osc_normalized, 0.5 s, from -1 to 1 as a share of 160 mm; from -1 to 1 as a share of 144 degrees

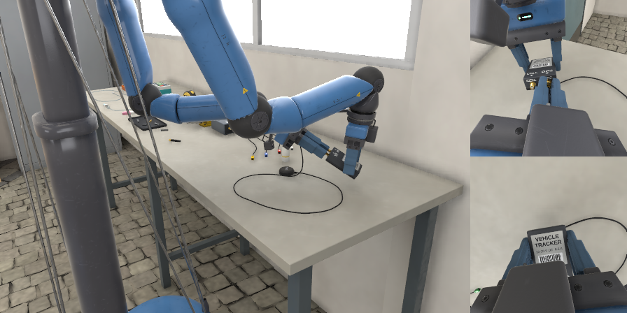R 528 -243 68, -5 9 -99, -82 -58 -1, 54. L 473 -188 105, 49 -71 -50, -87 -40 -29, 7. Base. Camera -197 -911 477, 45 81 -37, 86 -50 -4

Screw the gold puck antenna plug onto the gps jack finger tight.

[0.000, 0.000, 0.000, 0.000, 0.000, 0.000, 0.05, -0.001, -0.003, -0.001, 0.207, -0.295, -0.210, 0.99, 0.000, 0.000, 0.000]
